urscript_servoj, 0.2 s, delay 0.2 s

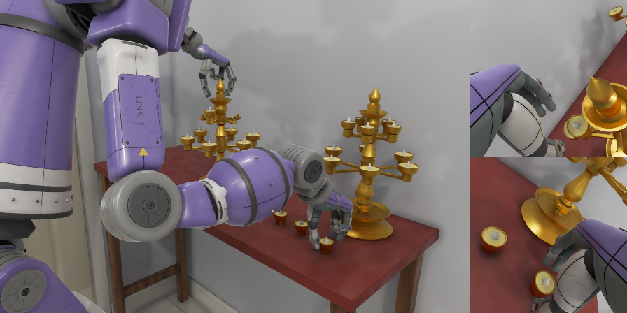R joints -3 14 33 112 27 -57 -3, 323 -441 32, 5 -2 -100, 93 -37 6, 46, tips 15 16 124, 23 77 126, 6 77 125, -10 40 66. L joints 102 28 -80 102 61 -63 35, 528 -35 291, 4 -3 -100, -75 66 -5, 40, tips 14 -19 124, 24 -74 125, 5 -75 125, -11 -42 59. Torso joints 465. Base. Camera -406 -649 431, 82 49 -29, 51 -86 1
servoj([-0.0481, 0.2492, 0.5839, 1.9613, 0.4684, -0.9971, -0.0466]) # right
rq_move(133) # right
set_thumb([0.015, 0.016, 0.124]) # right
set_index([0.023, 0.077, 0.126]) # right
set_middle([0.006, 0.077, 0.125]) # right
set_ring([-0.010, 0.040, 0.066]) # right
servoj([1.7847, 0.4949, -1.3939, 1.7824, 1.0594, -1.1057, 0.6119]) # left
rq_move(148) # left
set_thumb([0.014, -0.019, 0.124]) # left
set_index([0.024, -0.074, 0.125]) # left
set_middle([0.005, -0.075, 0.125]) # left
set_ring([-0.011, -0.042, 0.059]) # left
set_torso([0.465])
set_base([0.000, 0.000, 0.0000])

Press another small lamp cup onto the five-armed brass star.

servoj([-0.0458, 0.2474, 0.5811, 1.9540, 0.4664, -0.9901, -0.0482]) # right
set_index([0.023, 0.077, 0.125]) # right
set_middle([0.006, 0.078, 0.125]) # right
servoj([1.8413, 0.7021, -1.3545, 1.8752, 1.1947, -1.1463, 0.5415]) # left
rq_move(142) # left
set_thumb([0.015, -0.018, 0.124]) # left
set_index([0.024, -0.076, 0.126]) # left
set_middle([0.006, -0.075, 0.125]) # left
set_ring([-0.010, -0.040, 0.066]) # left
